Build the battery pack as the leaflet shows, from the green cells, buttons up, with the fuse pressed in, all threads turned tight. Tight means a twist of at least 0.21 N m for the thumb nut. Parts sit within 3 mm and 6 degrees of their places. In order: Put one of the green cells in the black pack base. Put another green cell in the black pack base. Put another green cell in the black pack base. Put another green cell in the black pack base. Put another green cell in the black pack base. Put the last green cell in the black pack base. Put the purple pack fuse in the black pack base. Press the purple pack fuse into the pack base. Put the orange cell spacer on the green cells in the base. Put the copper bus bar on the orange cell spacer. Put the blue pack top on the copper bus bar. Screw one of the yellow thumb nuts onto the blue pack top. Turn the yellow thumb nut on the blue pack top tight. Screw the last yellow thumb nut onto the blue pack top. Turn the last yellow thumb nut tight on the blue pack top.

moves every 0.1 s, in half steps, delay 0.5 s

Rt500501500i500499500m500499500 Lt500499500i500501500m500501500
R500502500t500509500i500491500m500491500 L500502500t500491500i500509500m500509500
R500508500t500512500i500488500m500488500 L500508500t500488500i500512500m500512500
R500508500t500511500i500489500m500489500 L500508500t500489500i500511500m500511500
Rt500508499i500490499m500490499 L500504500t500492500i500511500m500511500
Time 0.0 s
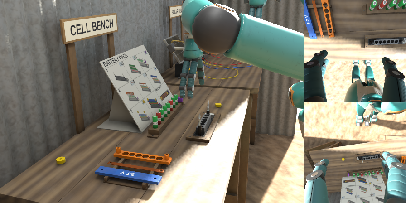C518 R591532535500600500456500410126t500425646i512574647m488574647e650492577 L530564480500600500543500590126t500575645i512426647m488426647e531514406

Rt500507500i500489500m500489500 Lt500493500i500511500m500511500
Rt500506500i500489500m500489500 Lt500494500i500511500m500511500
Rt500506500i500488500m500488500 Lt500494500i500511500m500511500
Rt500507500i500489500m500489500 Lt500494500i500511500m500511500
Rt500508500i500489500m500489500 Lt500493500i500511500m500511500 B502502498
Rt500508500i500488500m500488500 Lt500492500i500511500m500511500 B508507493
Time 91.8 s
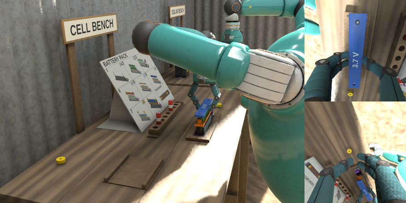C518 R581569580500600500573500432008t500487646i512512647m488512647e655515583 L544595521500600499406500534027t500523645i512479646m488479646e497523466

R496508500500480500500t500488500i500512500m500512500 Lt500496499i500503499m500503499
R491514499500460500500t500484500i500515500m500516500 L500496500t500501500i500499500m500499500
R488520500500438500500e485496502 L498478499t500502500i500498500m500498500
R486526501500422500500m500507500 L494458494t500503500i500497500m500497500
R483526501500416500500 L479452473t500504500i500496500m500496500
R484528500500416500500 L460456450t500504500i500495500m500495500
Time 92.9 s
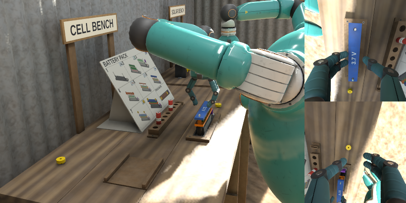C518 R577575580500600500600500493040t500471646i512527647m488528647e652515584 L541588517500600499406500534036t500527645i512475647m488475647e495520462

R484530500500414500500 L435482421e483492392
R484540500499418502500 L435482421e492492393
R486548501499424502500 L437480422e499494392
R491556499500448500500 L438482421e508500393
R496562500500476500500 L437482422e513500396
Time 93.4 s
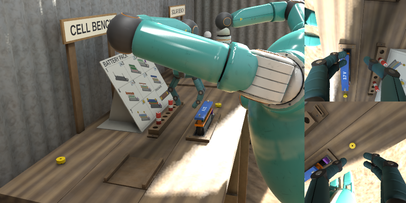C518 R573583580501600500574499568040t500471646i512527647m488528647e646516586 L524582496500600499406500534040t500529645i512472647m488472647e484517438

R500556500 L437480422500502500500
R502548501 L437482422
R500526500502500501500 L437482422
R500508500 L435482421
L439482424
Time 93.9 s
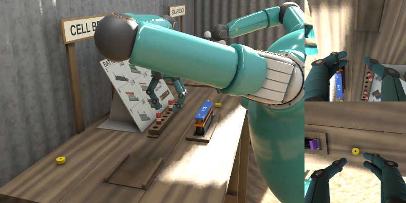C518 R569596580501600500520500598040t500471646i512527647m488528647e641519588 L507577475500600500406501534041t500529645i512472647m488472647e483516407

L443482428
L455486443
L470492461
L484496481
hold
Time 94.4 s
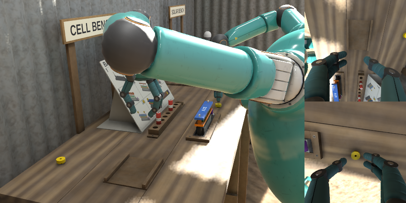C518 R569604580500600500518500598040t500471646i512527647m488528647e639522589 L489572454501600500406501535041t500529645i512472647m488472647e490517381

hold
hold
hold
R500516500
R500534500
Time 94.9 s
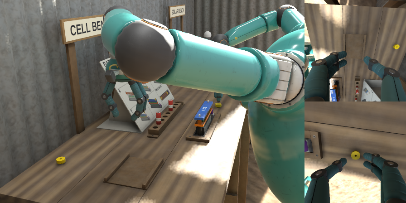C518 R569604580500600500518500598040t500471646i512527647m488528647e639522589 L480569442501600500406501535041t500529645i512472647m488472647e497517370

R500540500
R498534499
R498520499
hold
hold
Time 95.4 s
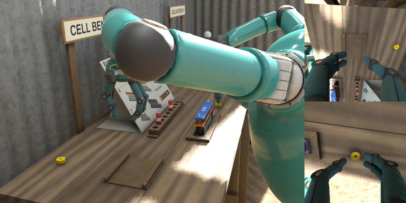C518 R569606580500600500518500598040t500471646i512527647m488528647e639522589 L480569442501600500406501535041t500529645i512472647m488472647e497517371

Rt500505500i500495500m500496500
Rt500512500i500487500m500488500
Rt500512500m500488500
Rt500503499i500497499m500498499
Rt500510497i500492497m500493498
Rt500517493i500487495m500487496
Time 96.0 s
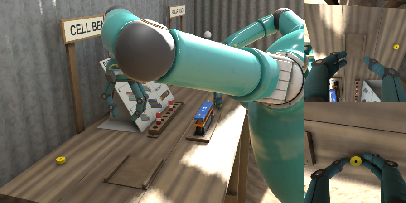C518 R569612580500600500518500598040t500471646i512527647m488528647e637525590 L480569442501600500406501535041t500529645i512472647m488472647e497517371

R500496500t500521491i500483494m500483494
R500478500498500499500i500484494
R500454500t500520491i500484494m500484494
R499430502
R499414497500498500500
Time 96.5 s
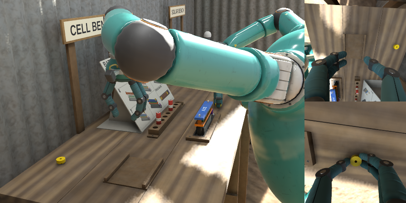C518 R569612580500600500518500598019t500482645i512517646m488518646e637525590 L480569443501600500406501535041t500529645i512472647m488472647e497517371

R492414486500476500500
R484428472500450500500e488472493
R477454461500432500500
R475478457500424500500
R475494457501420498500
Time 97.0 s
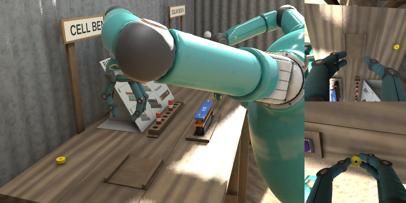C518 R569600580500600500518500598016t500483645i512516646m488517646e639522589 L480569443501600500406501535041t500529645i512472647m488472647e497517371

R475500457500418500500
R476500455498420499500
R476500455498420499500e461498500
R475500457500418500500e459496499
R475500457500418500500e457498498
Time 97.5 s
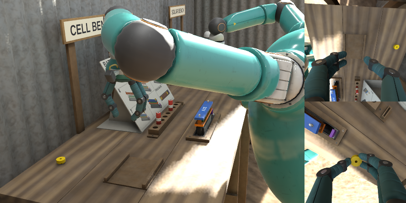C518 R564587571500600500464500593016t500483645i512516646m488517646e636517588 L480569442501600500406501535041t500529645i512472647m488472647e497517371

R476500455500420500500e455504497
R476500455499420502500e455502494
R476502458497422501500
R479504462498428499500
R483510471500446500500
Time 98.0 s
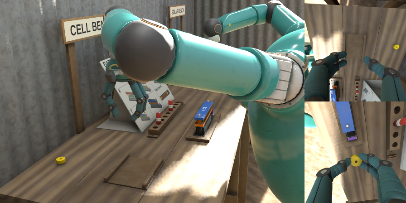C518 R557587559500600500409500542016t500483645i512516646m488517646e625517588 L480569443501600500406501535041t500529645i512472647m488472647e497517371

R488516481500464500500
R495512490500482500500
hold
hold
hold
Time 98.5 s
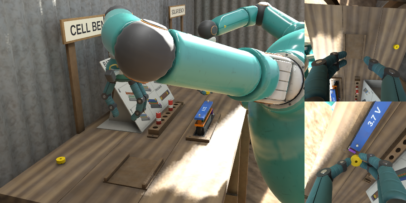C518 R550587548501600500404500473016t500483645i512516646m488517646e613518587 L480569442501600500406501535041t500529645i512472647m488472647e497517371

R506502490
R510502480500502500500
R510502476t500519492m500483493
R508504479500502500500
R505506487
R502508497
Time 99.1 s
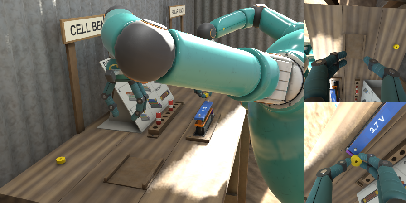C518 R549589546500600500408500462016t500483645i512516646m488517646e610520587 L480569443501600500406501535041t500529645i512472647m488472647e497517371

R500510500
R500510500
hold
hold
R500502500500546500500e499492497
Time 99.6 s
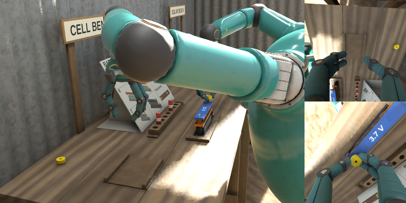C518 R551590541500600500407500463016t500483645i512516646m488517646e608520587 L480569442501600500406501535041t500529645i512472647m488472647e497517371

R501502498500590500500
R499502497500608500500i500486495e499488497
R498502499500610500500
R498502499500610500500
R498502499500608500500e499490497
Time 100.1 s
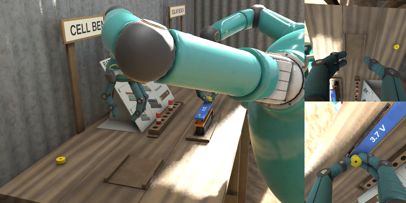C518 R551592541500600500407500463016t500483645i512515646m488516646e608520587 L480569443501600500406501535041t500529645i512472647m488472647e497517371

R498502499500608500500
R498502499500610500500
R497502501499610502500e500488496
R497502501499610502500
R497502501500610500500
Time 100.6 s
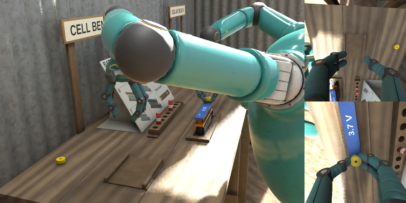C518 R551592540500600500416500554016t500483645i512515646m488516646e608518586 L480569442501600500406501535041t500529645i512472647m488472647e497517371

R497502501500608500500e499488497
R499502502500608500500
R499502502500610500500
R499502502500610500500e499490497
R499502502499610502500
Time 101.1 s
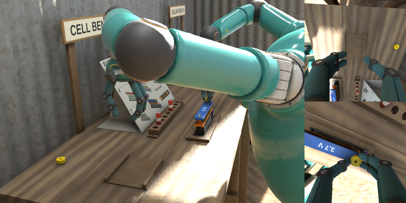C518 R551592540499600500502500600016t500483645i512515646m488516646e608515585 L480569442501600500406501535041t500529645i512472647m488472647e497517371

R499502502500610500500
R501502503500608500500e498488496
R501502503500608500500
R502502501500610500500
R502502501500610500500e500488493
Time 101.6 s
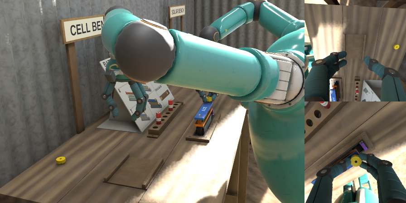C518 R550592541500600500586500550016t500483645i512515646m488516646e607512584 L480569443501600500406501535041t500529645i512472647m488472647e497517371

R502502501500610500500 Le503496499
R502502501500610500500
R502502501502608501500
R503502499500608500500
R503502499500610500500e498486492
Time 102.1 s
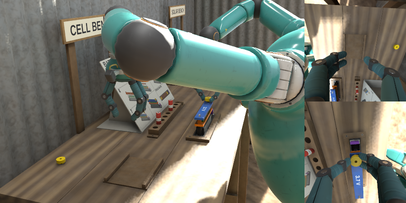C518 R551592541500600500588500452016t500483645i512515646m488516646e607510583 L480569442501600500406501535041t500529645i512472647m488472647e497517371

R503502499500610500500
R501502498500602500500
R501502498500564500500
hold
R500502500500504500500
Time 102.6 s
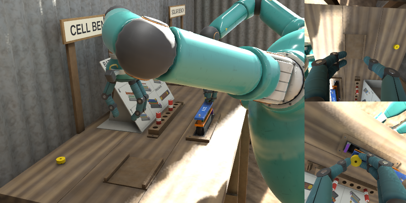C518 R551592541500600500505500400016t500483645i512515646m488516645e607507581 L480569442501600500406501535041t500529645i512472647m488472647e497516371

hold
hold
Rt500515494i500490497m500488496
Rt500505498i500496499m500496499
Rt500499500i500501500m500501500
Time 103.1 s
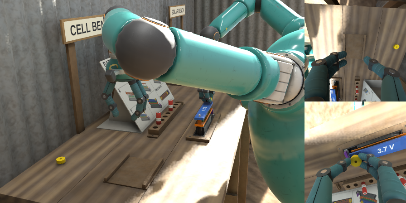C518 R551592541500600500440500420016t500483645i512515646m488516645e607504580 L480569443501600500406501535041t500529645i512472647m488472647e497516371

Rt500498500i500502500m500502500
Rt500497500i500503500m500503500
Rt500496500i500504500m500504500
Rt500492500i500510500m500509500
hold
Rm500505501
Ri500502500
R500500500500492500500
R500500500500456500500
